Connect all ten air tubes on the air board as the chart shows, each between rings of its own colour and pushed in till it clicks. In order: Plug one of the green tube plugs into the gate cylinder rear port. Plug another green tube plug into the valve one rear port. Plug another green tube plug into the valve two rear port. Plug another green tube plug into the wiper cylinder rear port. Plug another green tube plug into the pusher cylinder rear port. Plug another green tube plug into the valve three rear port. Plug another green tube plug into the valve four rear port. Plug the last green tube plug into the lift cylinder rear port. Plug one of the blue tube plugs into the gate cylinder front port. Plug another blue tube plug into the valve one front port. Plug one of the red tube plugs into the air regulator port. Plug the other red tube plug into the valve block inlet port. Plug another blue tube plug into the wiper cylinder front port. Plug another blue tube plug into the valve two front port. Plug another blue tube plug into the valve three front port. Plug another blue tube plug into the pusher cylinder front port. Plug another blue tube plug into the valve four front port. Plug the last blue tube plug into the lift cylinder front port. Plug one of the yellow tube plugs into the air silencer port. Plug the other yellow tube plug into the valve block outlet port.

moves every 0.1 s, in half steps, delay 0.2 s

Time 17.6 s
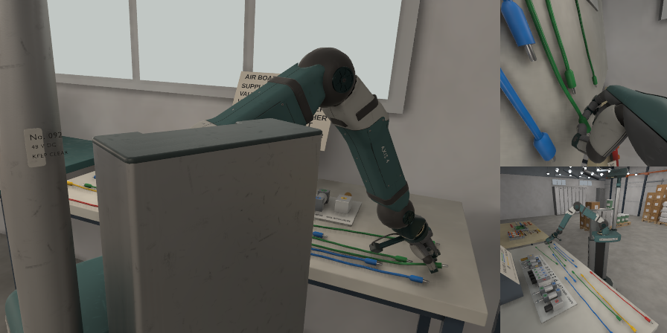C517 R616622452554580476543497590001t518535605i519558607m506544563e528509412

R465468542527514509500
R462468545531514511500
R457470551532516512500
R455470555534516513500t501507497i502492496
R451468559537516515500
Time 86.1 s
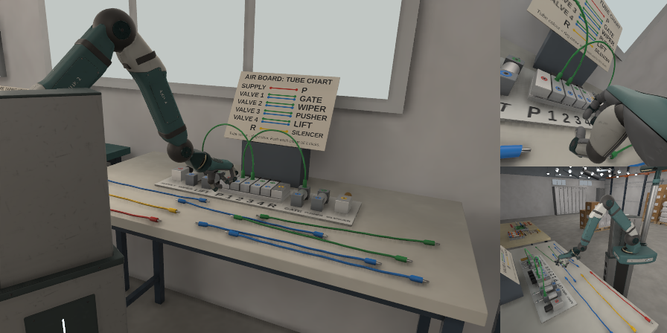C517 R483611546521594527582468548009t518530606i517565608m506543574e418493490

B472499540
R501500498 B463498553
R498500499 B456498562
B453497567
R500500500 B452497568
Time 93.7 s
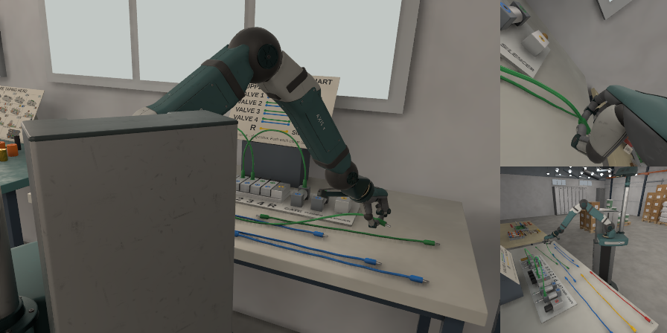C517 R588607483535594505572470562002t518534606i519558608m507546562e498502429

R457470563549522520500t501508496m500500501
R454472568550520521500t501510495i502490494
R451476573551518524500t501512494i502488493
R449480577550516525500t501513493i503487492
R444486581551514528500t501515492i503485490
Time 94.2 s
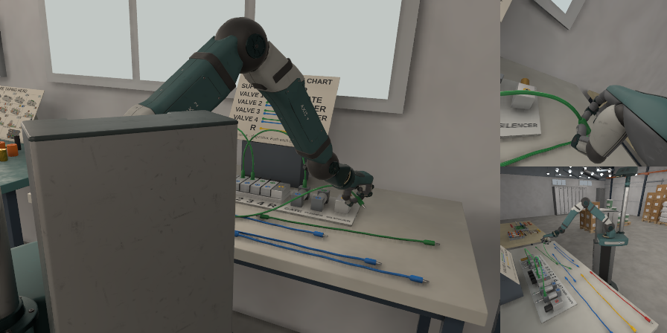C517 R577599501522589541588464531002t518534606i518558608m507546563e492499433

R441492586551512528500t502517491i504484489
R442498593550510530500
R443502599549508532500t502518491i503482489
R454510603546506532500t502518490
R471516606539504528500
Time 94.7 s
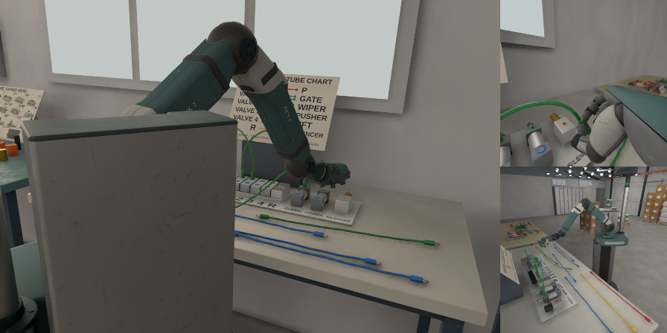C517 R561596526508565576598481506002t518534606i518558608m507546563e489503443

R501526599525502520500
R530532586513500510500
R543532572
R546528560
R538520542
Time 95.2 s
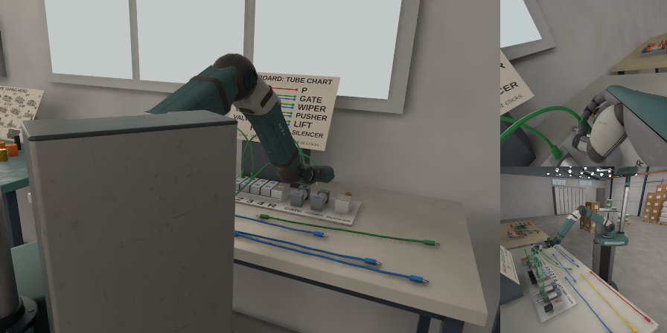C517 R561602554499545590600499501001t517535606i519557608m507546563e492522456

R529512525
R518506509
Rt504515492i503484488
R504500498t503511495i502487491m500500499
Rt503507497i501491494
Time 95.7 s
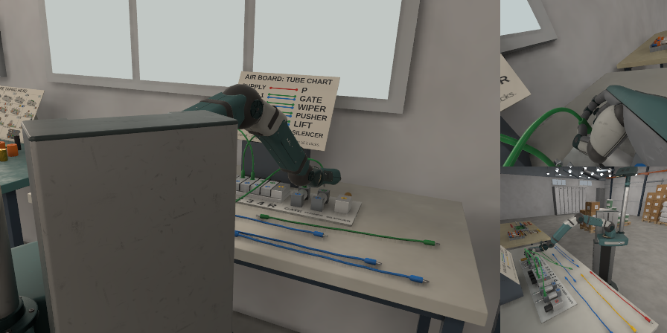C517 R567605561499545589600499501001t516535606i519557608m507546563e494531459

hold
hold
hold
hold
hold
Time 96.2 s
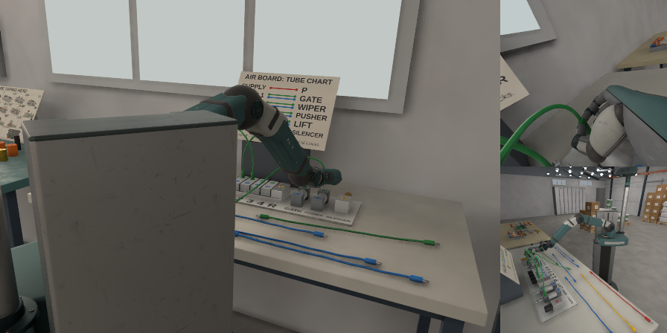C517 R567605561500545589600499501002t518534606i518557608m507546562e494531458

R499504502
R500512504
R501518505
R502518501
R500514496501502503500
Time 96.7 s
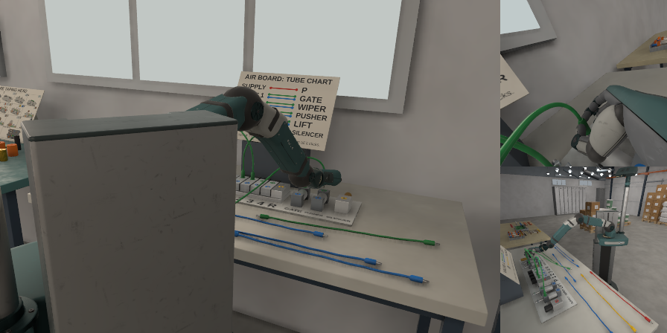C517 R567607562499545589600499501002t518534606i518557608m507546562e495534459

R502508492501504505500
R501506494500504507500t501508497m500500501
R499506497501502505500t501510496i502489494
Rt502512495i503488492
R500504500t502514493i503486491
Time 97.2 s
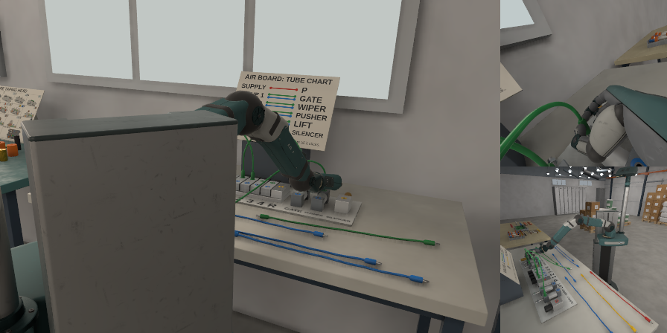C517 R568609561499544590600502500002t518534606i518557608m507546562e495535459

Rt502515492i503485489
Rt502517491i504483488
Rt502518491
Ri503482488
hold
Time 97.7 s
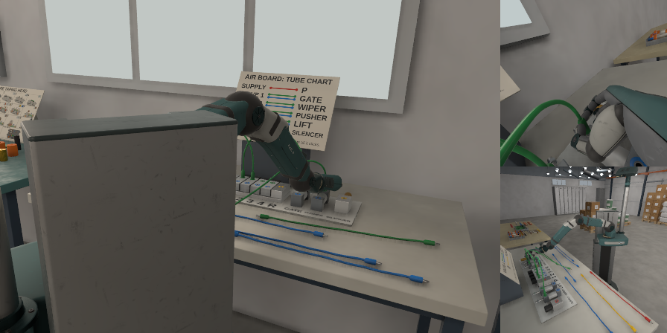C517 R568610561499543590600503499002t518534606i519557608m507546563e495535459

hold
R497508501
R497514501498500499500
R497518501499498497500
R497522498499498497500
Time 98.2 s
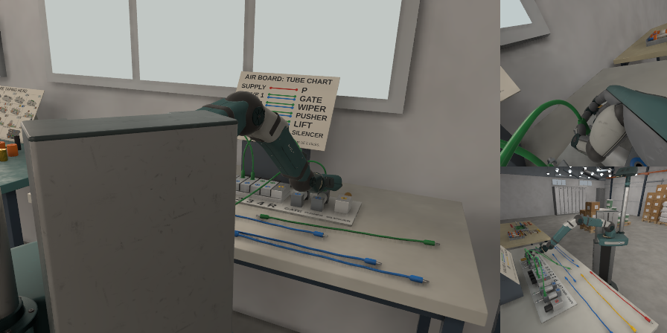C517 R568610561499543590600503499002t518534607i519558608m507546563e495535459

R497526498499498497500
R496530500
R496528500
hold
R497514501497500501500
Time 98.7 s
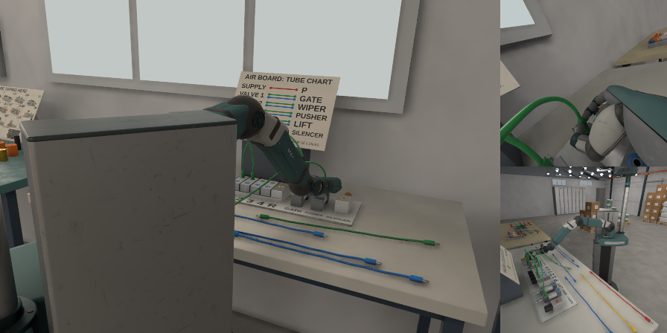C517 R568613561500543590600499500002t520535606i519558608m507546563e496538460

R497506501
R497498501499500502500
R497492501
R497492501
Rt500517491i505481486
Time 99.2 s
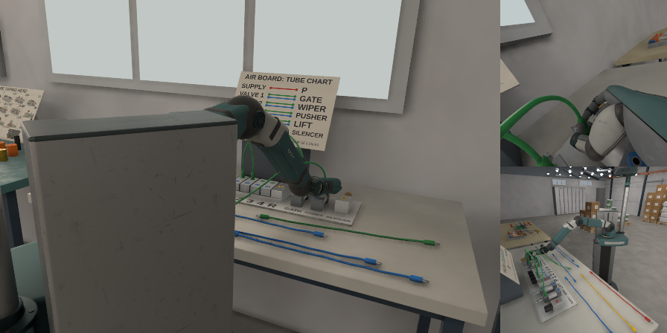C517 R568612561500544590600499501002t520535606i518558609m507546563e495537459

hold
hold
hold
hold
hold
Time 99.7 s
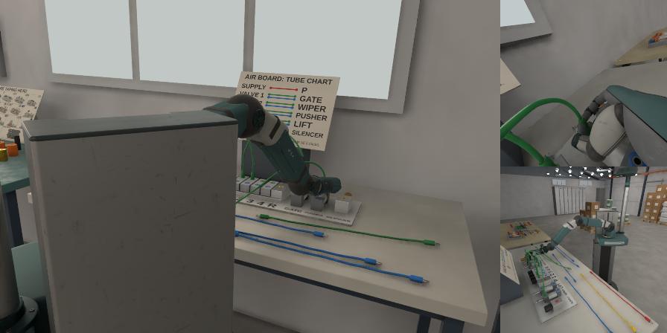C517 R568612561500544590600499501001t518535606i518558609m507546563e495536459

hold
hold
hold
hold
hold
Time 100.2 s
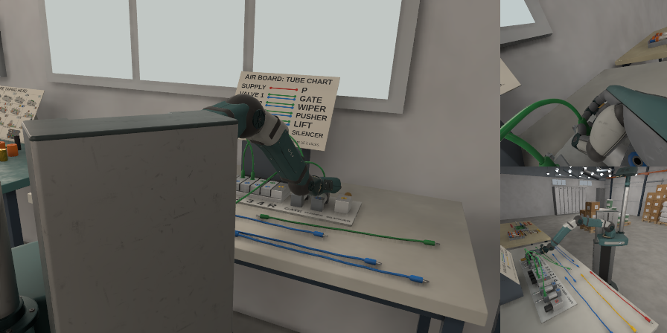C517 R568612561500544590600499501001t518535606i518558609m507546563e495536459

hold
Rt501515492i504482487
Rt500508496i502490494
R501500498t500499500i500500501
Rt500497501i500502500
R499500497t500496501i499505500
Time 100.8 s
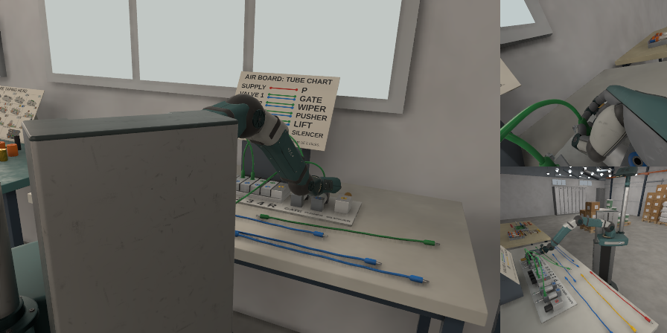C517 R568612561500543590600499500002t518534607i518558609m507546563e495536459

R498502487t500495500i499507499m500499503
R499500474500502500500t500495499i499505499m500498507
R497490463500502500500t500499499i500502499m500498507
R491480457500502500500m500499507
R481476454499502502500m500500505
